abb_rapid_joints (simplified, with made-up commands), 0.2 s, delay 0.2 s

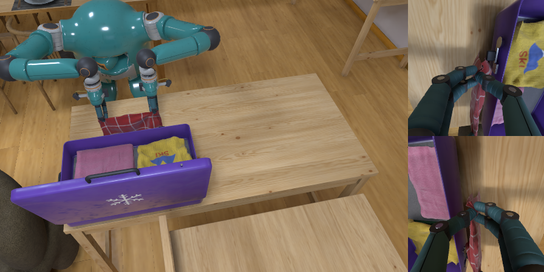R joints 130 51 -75 100 -83 93 78, 516 -46 133, 14 -1 -99, -99 0 -14, 0, tips 0 -7 144, 12 4 146, -12 3 146. L joints 123 71 -70 110 -82 93 68, 515 162 135, 16 -1 -99, 99 0 16, 0, tips 0 7 145, 12 -6 146, -12 -4 146. Torso joints 328. Base. Camera 1424 168 1097, -60 14 -79, 21 98 1
T_ROB_R: MoveAbsJ [129.8,51.3,-74.7,100.1,-82.7,93.2,78.0], v10, fine, tool0;
T_ROB_R: g_MoveTo 0.0;
T_ROB_R: Set_thumb [0.0,-6.8,144.4];
T_ROB_R: Set_index [11.5,4.4,145.9];
T_ROB_R: Set_middle [-11.5,3.3,145.8];
T_ROB_L: MoveAbsJ [123.1,70.6,-69.8,110.1,-82.5,93.0,68.2], v10, fine, tool0;
T_ROB_L: g_MoveTo 0.0;
T_ROB_L: Set_thumb [0.0,7.0,144.9];
T_ROB_L: Set_index [11.5,-6.0,146.1];
T_ROB_L: Set_middle [-11.5,-3.7,146.4];
Set_torso [327.6];
Set_base [0.0,0.0,0.0];

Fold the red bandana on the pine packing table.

T_ROB_R: MoveAbsJ [127.8,52.0,-75.6,104.0,-86.5,90.5,80.7], v80, fine, tool0;
T_ROB_R: g_MoveTo 0.5;
T_ROB_R: Set_thumb [0.0,21.8,125.3];
T_ROB_R: Set_index [11.5,-18.9,132.5];
T_ROB_R: Set_middle [-11.5,-19.2,132.7];
T_ROB_L: MoveAbsJ [120.6,71.7,-70.4,114.2,-86.3,89.9,70.6], v100, fine, tool0;
T_ROB_L: Set_thumb [0.0,-23.3,125.0];
T_ROB_L: Set_index [11.5,18.0,132.2];
T_ROB_L: Set_middle [-11.5,20.1,132.2];
